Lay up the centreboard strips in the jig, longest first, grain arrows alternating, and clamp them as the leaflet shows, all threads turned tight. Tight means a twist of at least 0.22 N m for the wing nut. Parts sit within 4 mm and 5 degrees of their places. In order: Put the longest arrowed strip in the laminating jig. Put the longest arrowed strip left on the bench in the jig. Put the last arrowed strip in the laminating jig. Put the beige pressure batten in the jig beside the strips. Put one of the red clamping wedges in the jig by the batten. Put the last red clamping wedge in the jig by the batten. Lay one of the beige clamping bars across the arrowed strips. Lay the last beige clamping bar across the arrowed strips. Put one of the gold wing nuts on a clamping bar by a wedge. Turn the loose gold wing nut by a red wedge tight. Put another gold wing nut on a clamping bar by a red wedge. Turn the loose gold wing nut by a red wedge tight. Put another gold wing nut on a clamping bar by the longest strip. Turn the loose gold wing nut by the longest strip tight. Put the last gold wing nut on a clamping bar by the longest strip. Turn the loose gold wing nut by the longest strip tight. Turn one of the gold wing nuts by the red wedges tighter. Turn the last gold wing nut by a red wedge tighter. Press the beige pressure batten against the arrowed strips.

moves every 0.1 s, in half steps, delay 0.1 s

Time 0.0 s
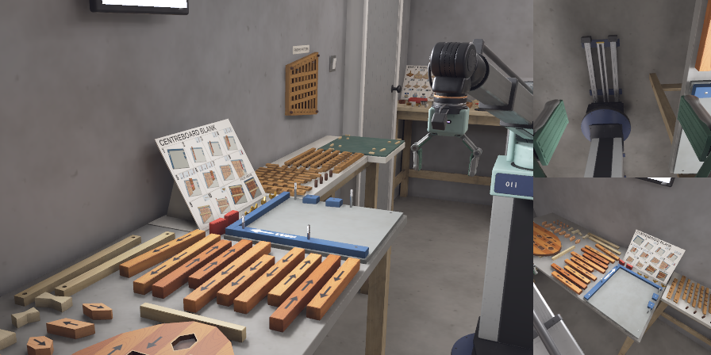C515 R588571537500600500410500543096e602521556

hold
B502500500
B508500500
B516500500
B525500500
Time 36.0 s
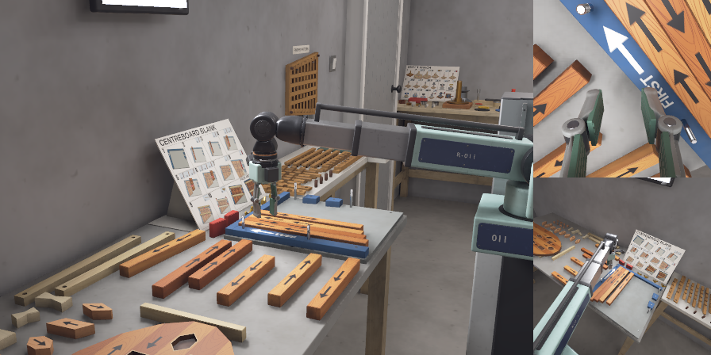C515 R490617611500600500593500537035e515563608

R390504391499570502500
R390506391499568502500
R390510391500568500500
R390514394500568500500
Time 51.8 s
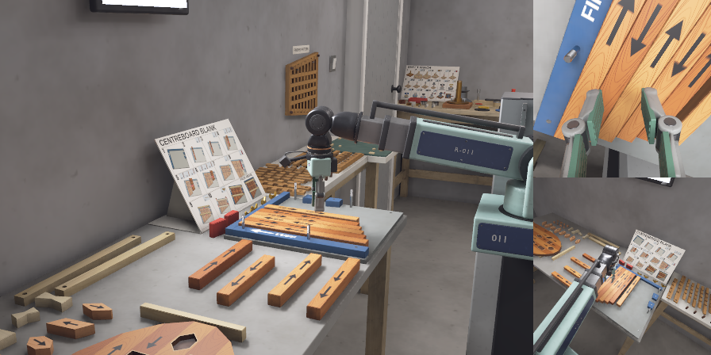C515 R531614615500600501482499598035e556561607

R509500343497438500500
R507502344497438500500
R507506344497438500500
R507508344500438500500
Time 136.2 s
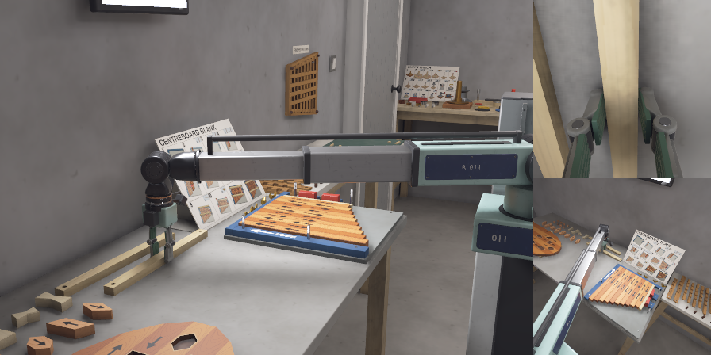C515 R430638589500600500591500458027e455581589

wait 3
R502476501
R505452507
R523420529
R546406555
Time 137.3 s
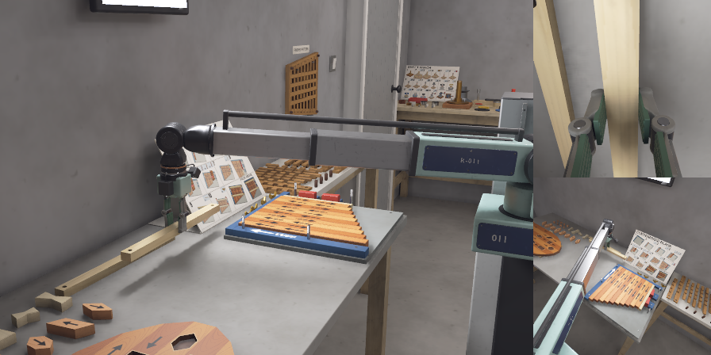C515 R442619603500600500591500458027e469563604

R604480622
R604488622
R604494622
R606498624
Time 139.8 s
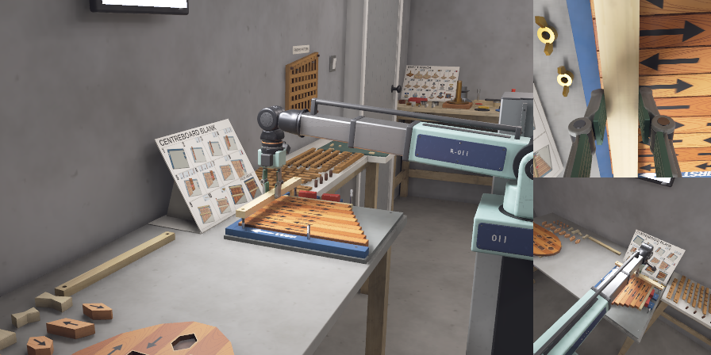C515 R500622672500600500590500457027e522566660

R500514500
R500514500
R500514500
R500514500
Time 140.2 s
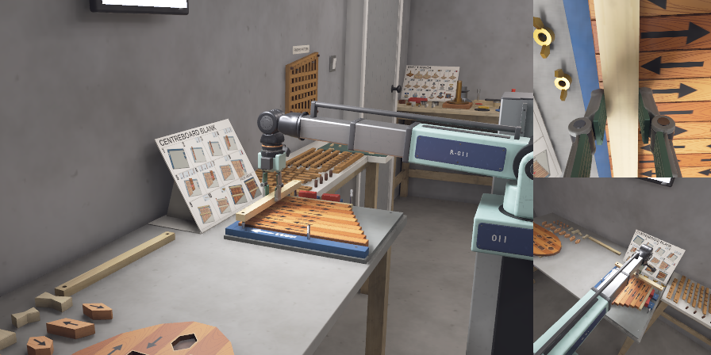C515 R500624672500600500590500457027e522569660

R500514500
R500514500
R500514500
R500512500
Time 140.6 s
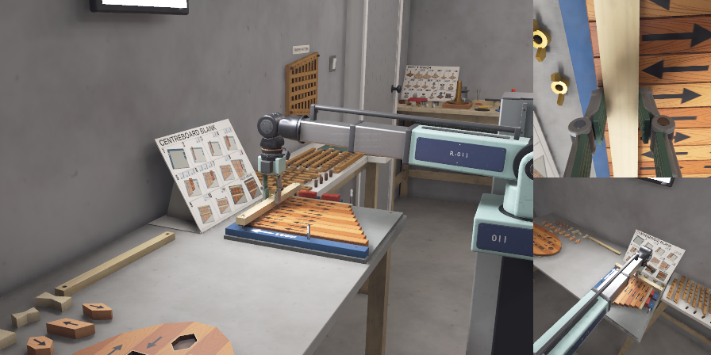C515 R500627672500600500590500457027e522571660

R500510500
hold
hold
hold
R500502500500500500510
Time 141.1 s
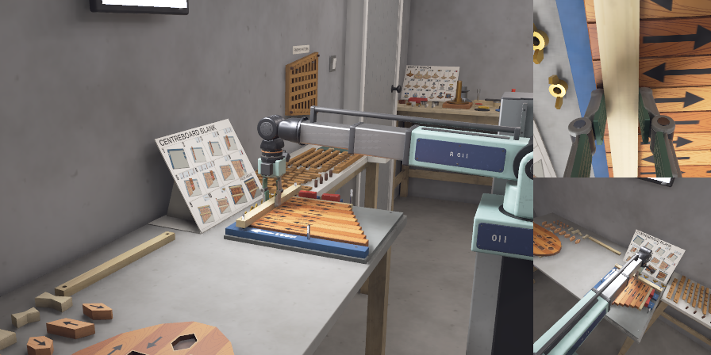C515 R500628672500600500590500457027e522572660

R500502500500500500509
hold
hold
R498490499
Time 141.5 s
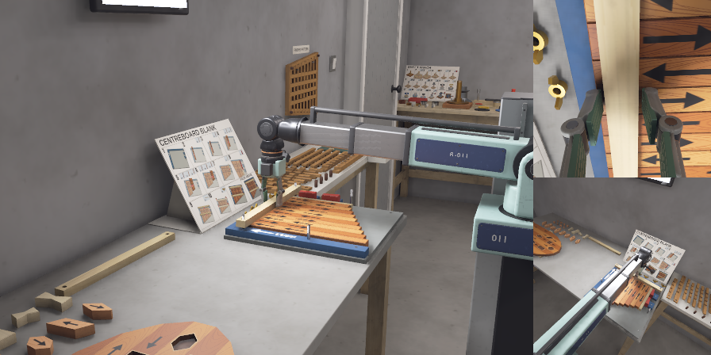C515 R500628672500600500590500457036e522572660

R497468497
R481448482
R451438453
R416442422
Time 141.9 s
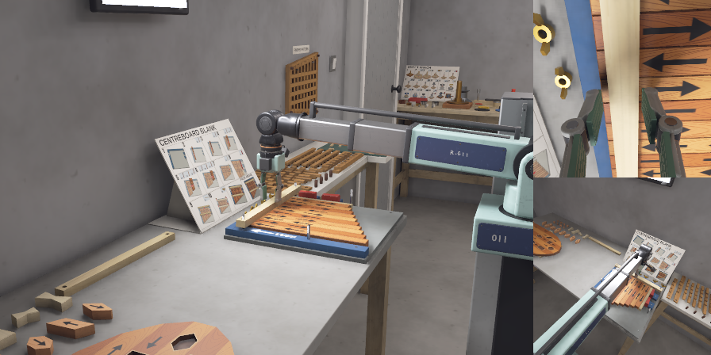C515 R497621669500600500590500457036e520566658

R393458401
R382472392
R378484387500502500500
R377490385
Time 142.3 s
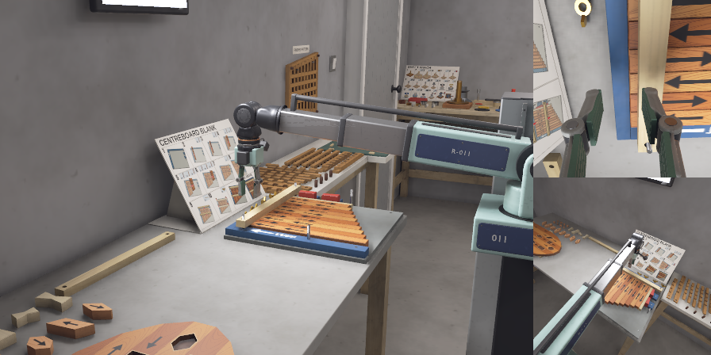C515 R475615649500600500590500456036e502561643

R375494384
R375498387
R375500387
R377500385
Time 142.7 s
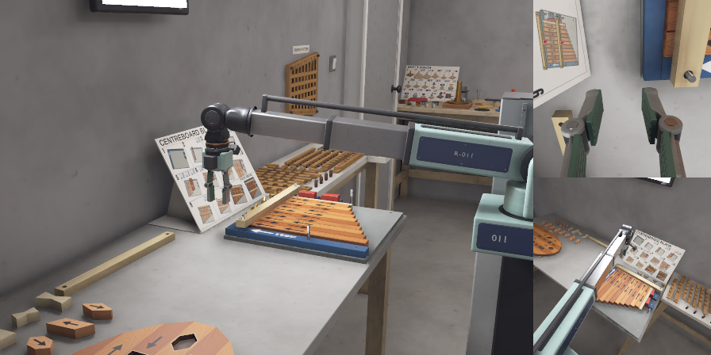C515 R457614632500600501590500456036e481560627

R375500384499502502500
R375502384
R377504385
R378508387
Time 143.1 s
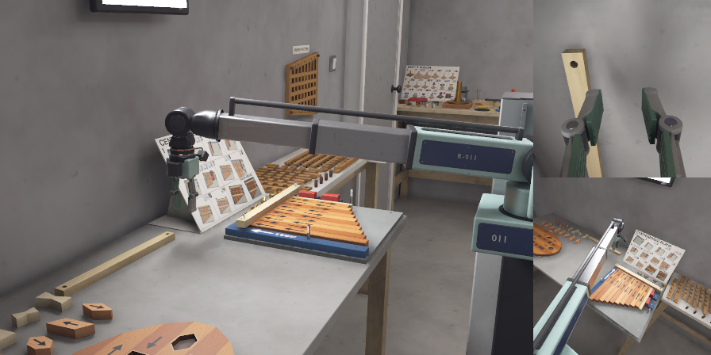C515 R436615612500600500589500455036e461560609

R378512387
R379522389500502500500
R383538393
R399550408
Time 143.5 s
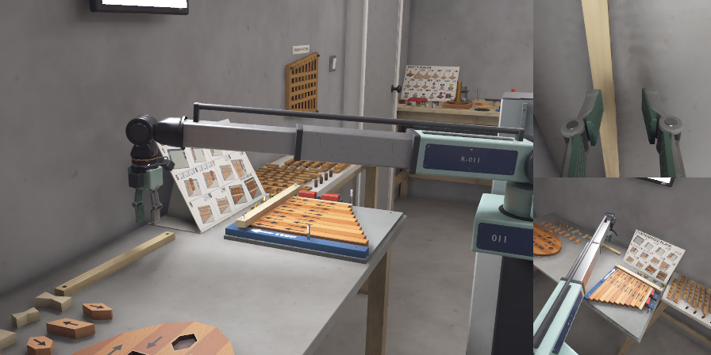C515 R415618593500600501589500455036e440563593

R429558432
R459552462
R483534483
hold
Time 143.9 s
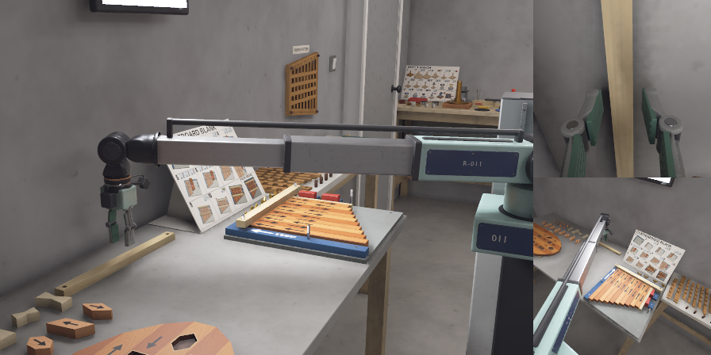C515 R406627584500600501589500454036e431571584

hold
hold
R500522500
R500544500
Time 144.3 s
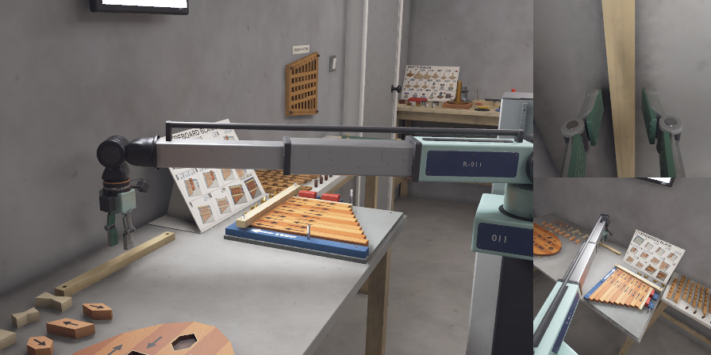C515 R406628584500600500589500454036e431572585

R500558500
R500554500
R500536500
R500520500
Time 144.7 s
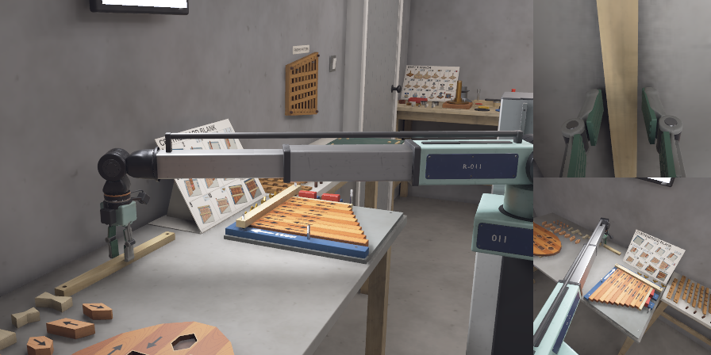C515 R406637584500600500589500454036e431580585

hold
hold
hold
R500500500500500500481
hold
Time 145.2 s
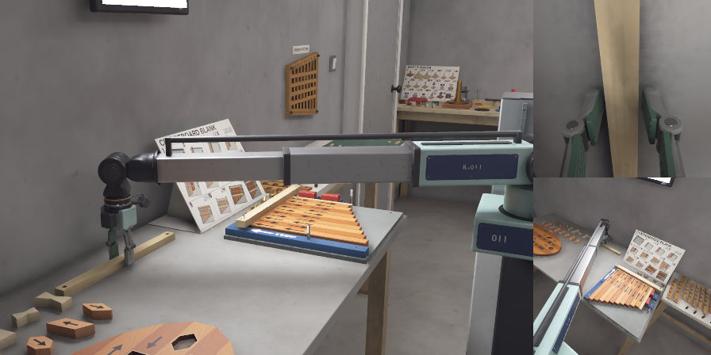C515 R406638584500600500589500454034e431581585

hold
hold
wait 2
R504476501
R509450505
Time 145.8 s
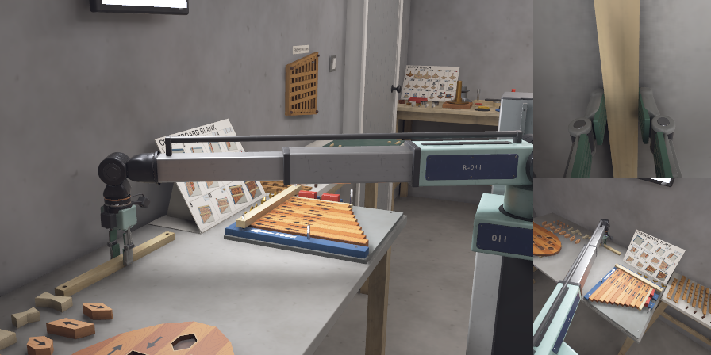C515 R406637584500600500589500454027e431580585

R536418516
R566404533
R600412547
R624430559
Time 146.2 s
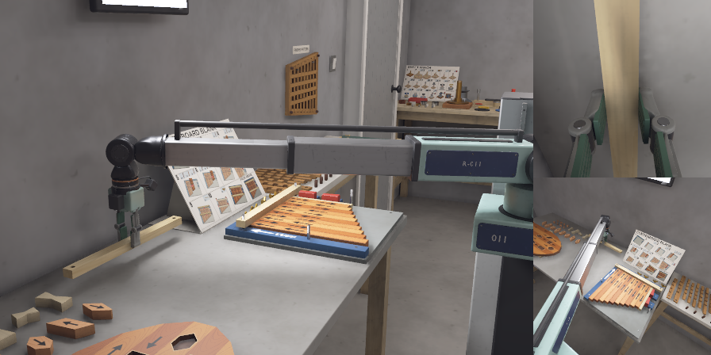C515 R415623589500600500589500454027e440567589

R639454563500498500500
R645470568
R648482571
R648490571
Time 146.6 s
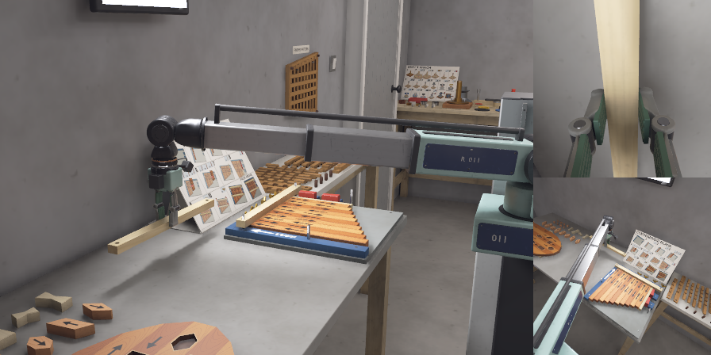C515 R439617600499600500589501455027e464562599

R648494571
R650498569
R650498572500498497500
R650500572
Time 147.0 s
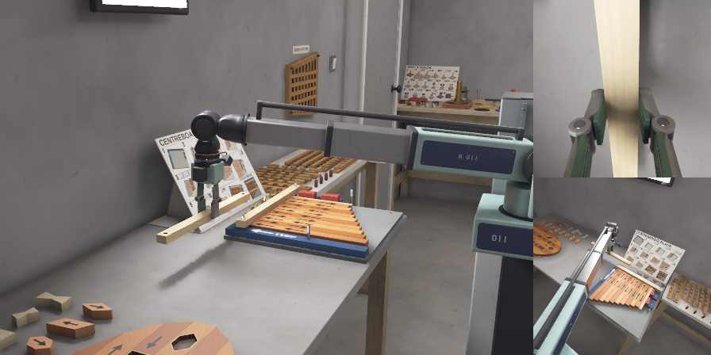C515 R464616612499600500589500455027e489561609

R648500571
R650500569
R650500569
R650500572500498500500
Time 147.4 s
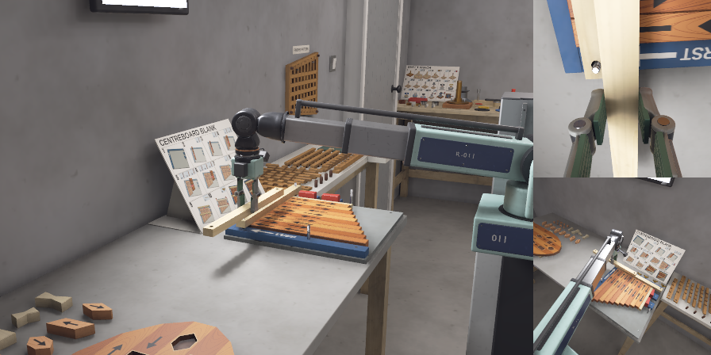C515 R490616625500600500590500456027e514562620

R648500571
R648500571
R650500569
R650502569
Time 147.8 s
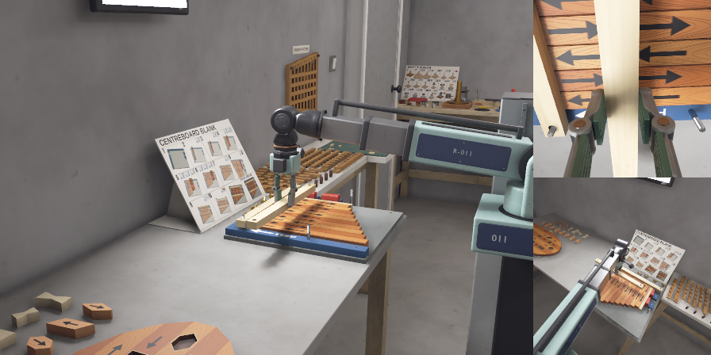C515 R515616637500600499590500457027e539562629

R645504568
R638506565
R611510553
R581512537
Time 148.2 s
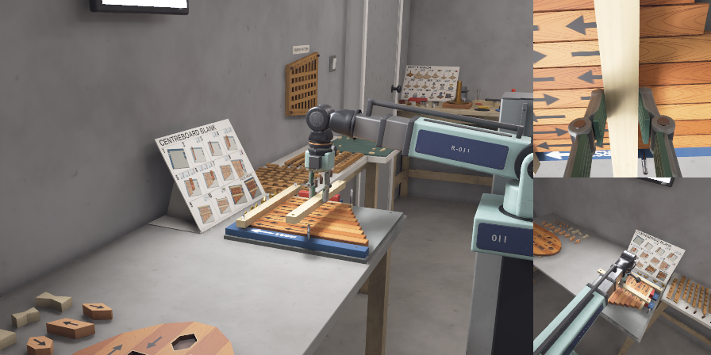C515 R539617648499600499590500457027e561563638

R545512521
R518506509501498498500
R505502504
hold
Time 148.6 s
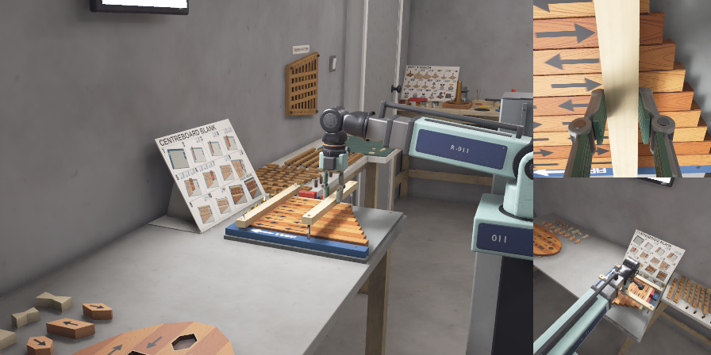C515 R544618651500600500590500457027e566564639

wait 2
R500502500
R500506500
R500510500
R500512500
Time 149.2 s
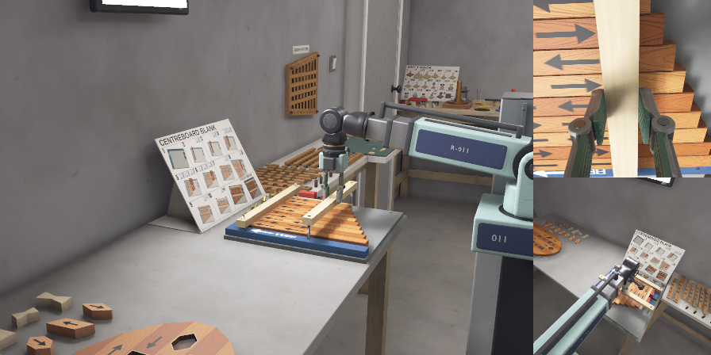C515 R544619651500600500591500458027e566565639

R500512500
R500512500
R500514500
R500514500
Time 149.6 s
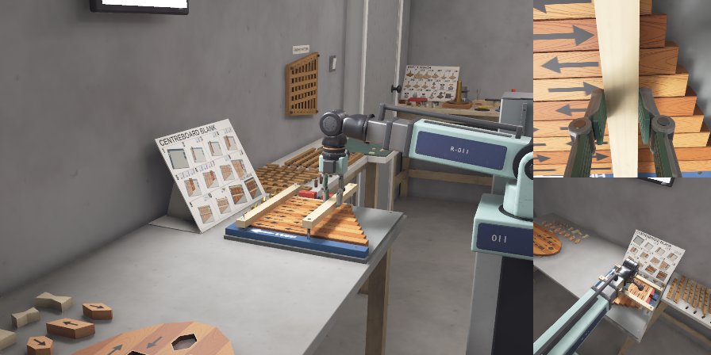C515 R544621651500600500591500458027e566567639

R500514500
R500514500
R500514500
R500514500
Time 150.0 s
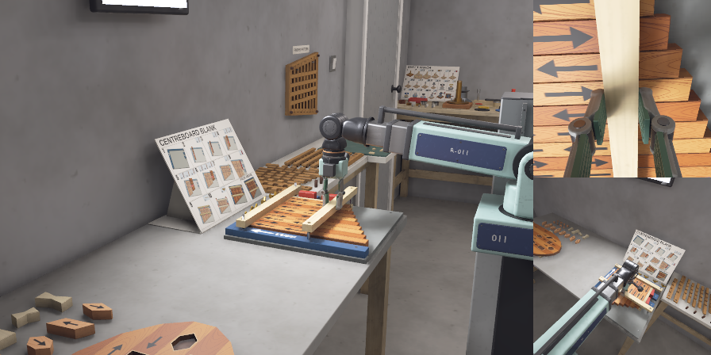C515 R544624651500600500591500458027e566569639

R500514500
R500514500
R500514500
R500512500
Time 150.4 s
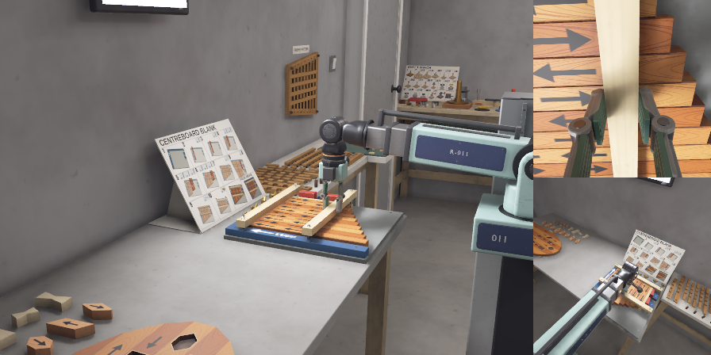C515 R544627651500600500591500458027e566571639

R500508500
R500504500
hold
hold
R500502500500500500510
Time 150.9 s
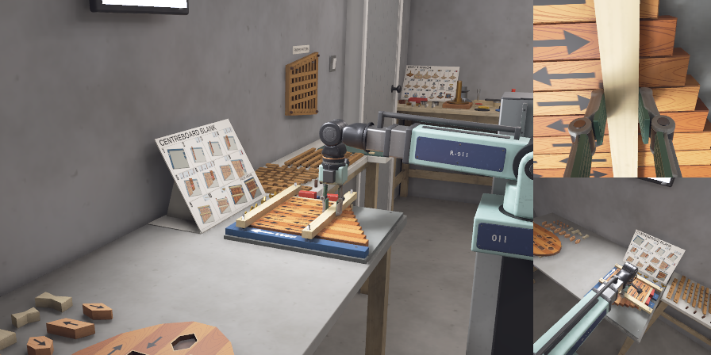C515 R544628651500600500591500458027e566572639

R500502500500500500509
hold
hold
R500496500
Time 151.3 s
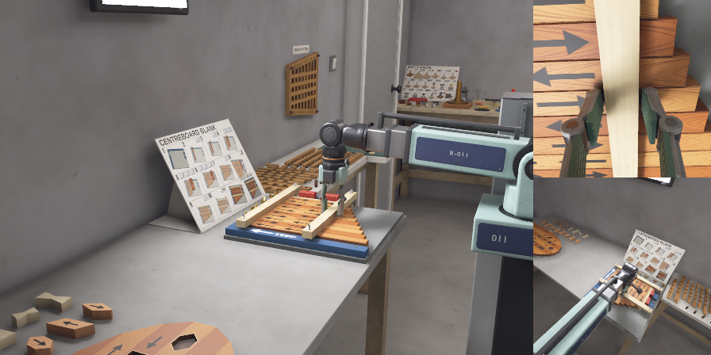C515 R544628651500600500591500458036e566572639

R500486500
R500476500
R500476500
R500484500
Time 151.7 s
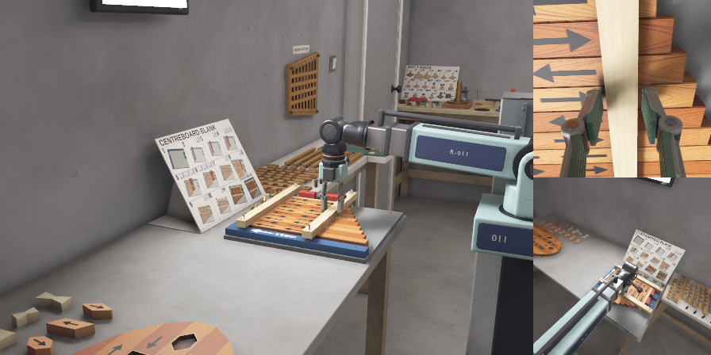C515 R544625651500600500591500458036e566570639

R500492500
hold
hold
hold
R491494511500486500492
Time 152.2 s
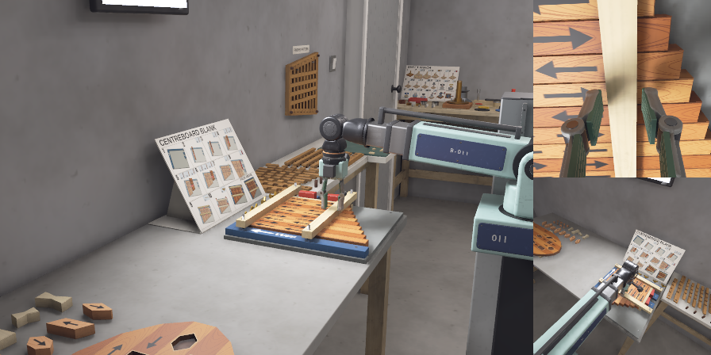C515 R544624651500600500591500458036e566569639

R478488524500468500500
R462484544500444500500
R451486558500426500500
R443490567500414500500
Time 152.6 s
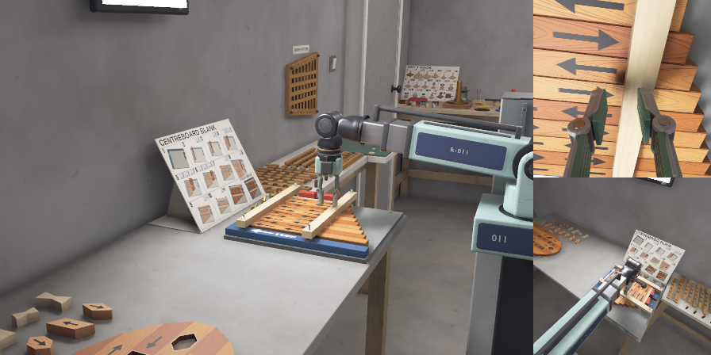C515 R539622657500600500599500483028e561567645

R439494572500410500500
R441496573500408500500
R439498572500406500500
R439498572500406500500
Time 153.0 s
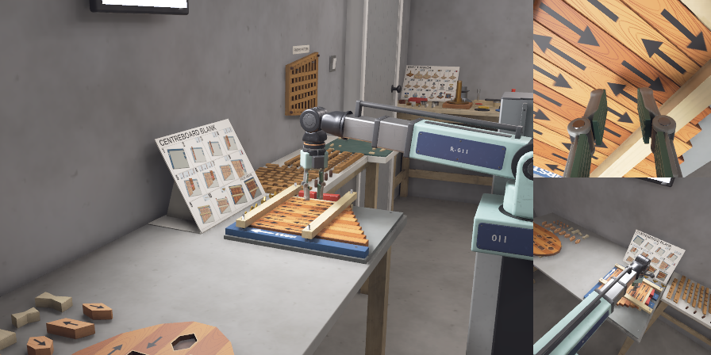C515 R527621670500600500591500543028e550566656

R439498572502406501500
R441498573502406501500
R439500572500406500500
R439500572500406500500
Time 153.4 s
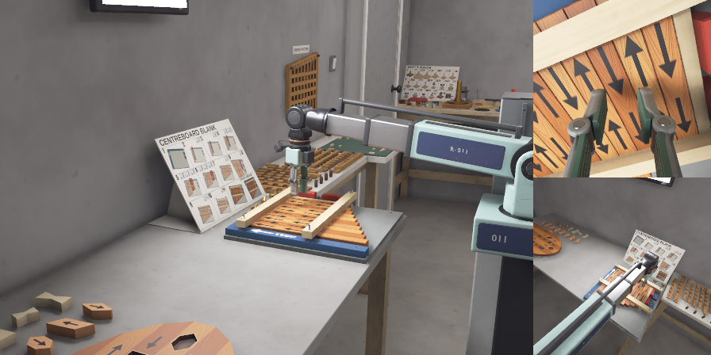C515 R518621681500600500560500580028e539566668

R439502572500408500500
R441502573502408501500
R441504573502408501500
R439506572500406500500
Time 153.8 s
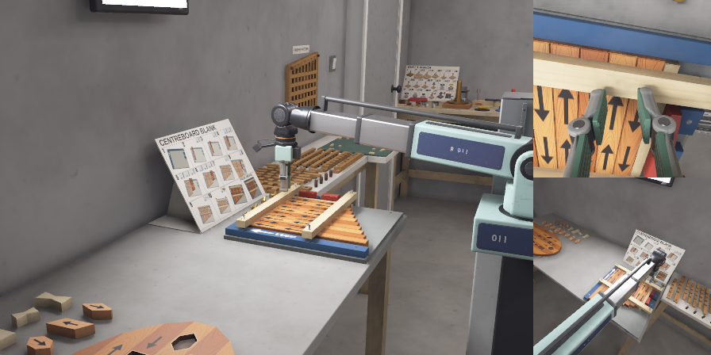C515 R508621693500600500510500599028e529566679

R439510572500406500500
R441514570500406500500
R442520569502412501500
R453526555502428501500
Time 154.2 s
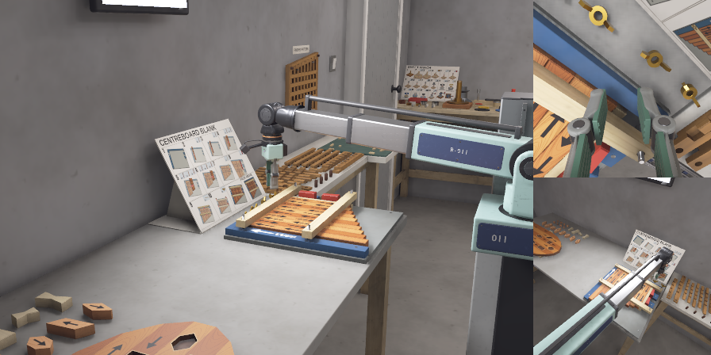C515 R498623705500600500457500590028e518568691

R467530541500448500500
R482524522500470500500
hold
hold
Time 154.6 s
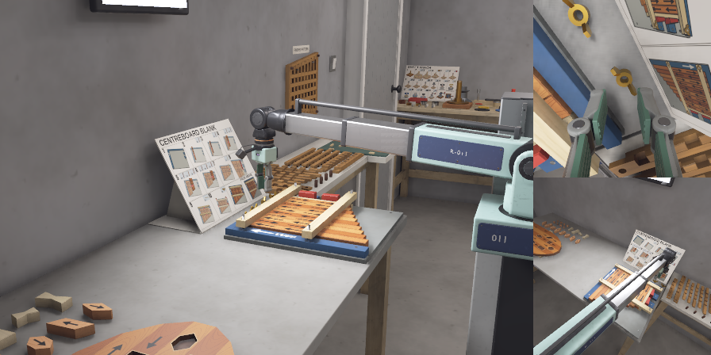C515 R494627711500600500437500578028e514571696

hold
hold
R500500500500486500500
R500500500500470500500
R500500500500460500500
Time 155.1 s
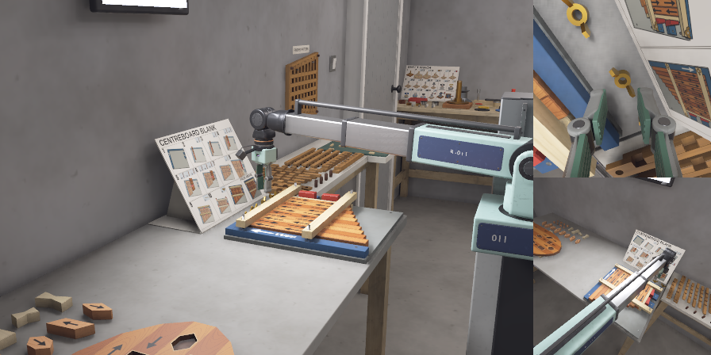C515 R494627711500600500434500575028e514571696

R500500500500460500500
R498500499500472500500
hold
hold
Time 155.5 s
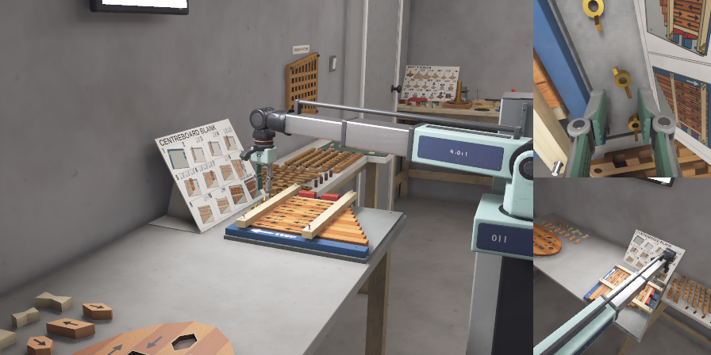C515 R493627711500600500420500560028e514571696

hold
hold
R500524500
R500548503
R500564503
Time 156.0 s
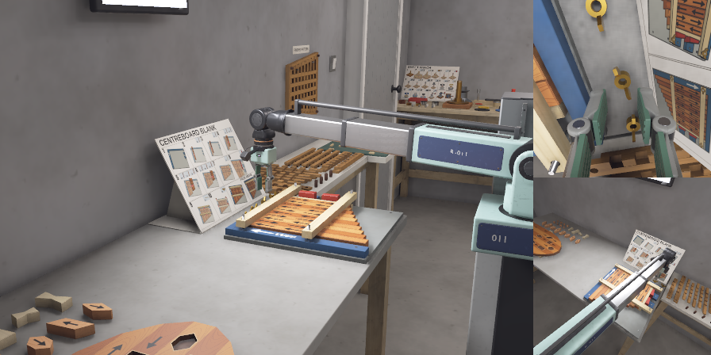C515 R493629711500600500419500559028e514574696

R500560500
R500540500
hold
R500506500
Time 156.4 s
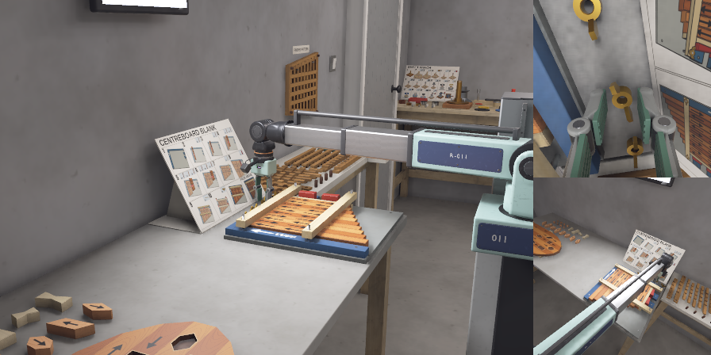C515 R493638711500600500419500559028e514581696

hold
hold
R500500500500500500480
hold
hold
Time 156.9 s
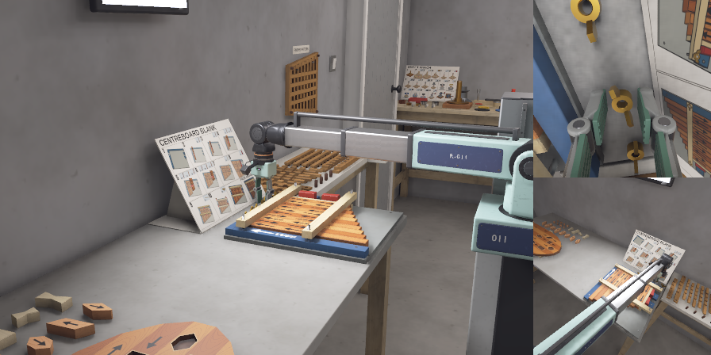C515 R493639711500600500420500559028e514581696

hold
hold
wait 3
R500478500
R503452500
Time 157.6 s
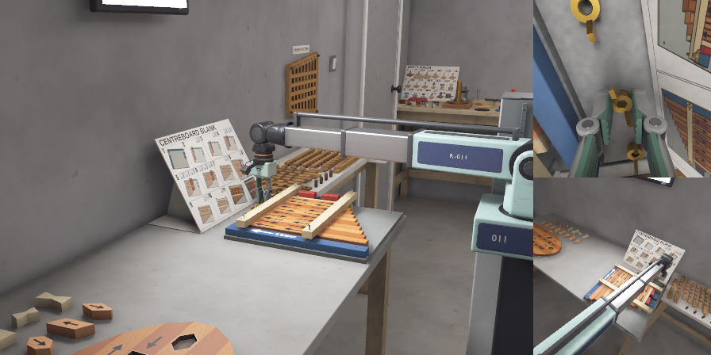C515 R493639711500600500420500559017e514581696

R514416501
R530394504
R553400507
R571422508
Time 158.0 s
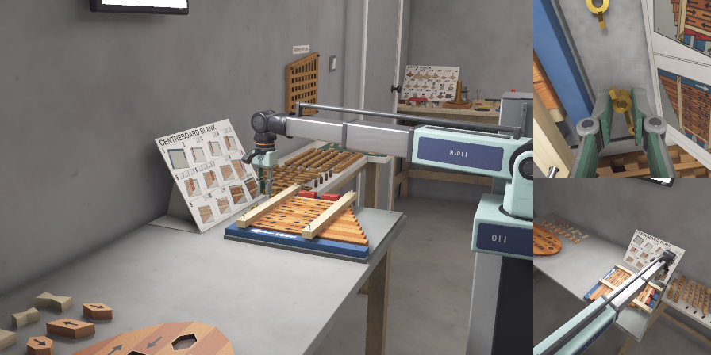C515 R496625711500600500419500559017e518567696

R571454508
R559478506
R563494507
R572504509
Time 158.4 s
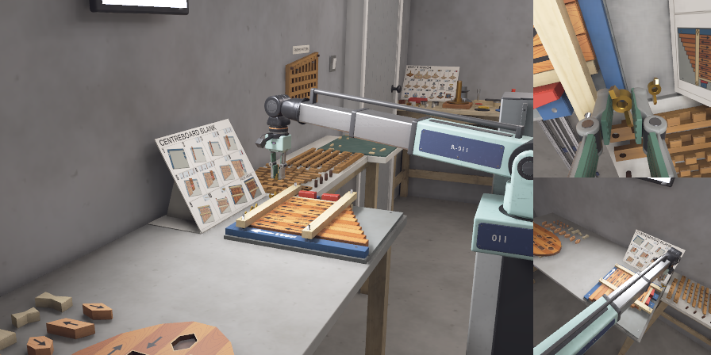C515 R507617712500600500419500559017e528562697

R572512509
R561516508
R537514504
hold
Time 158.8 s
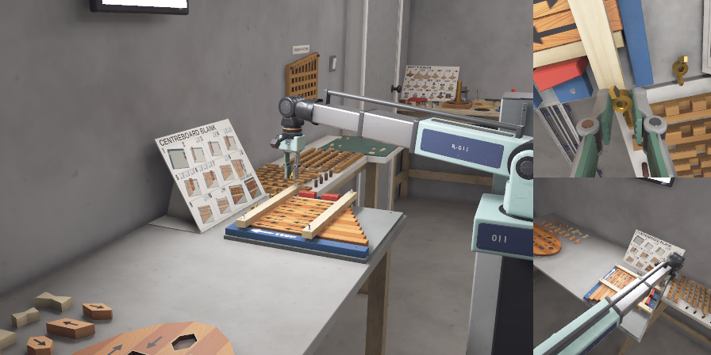C515 R519619714500600500420500559017e538564698

hold
hold
hold
R500502500
R500506500
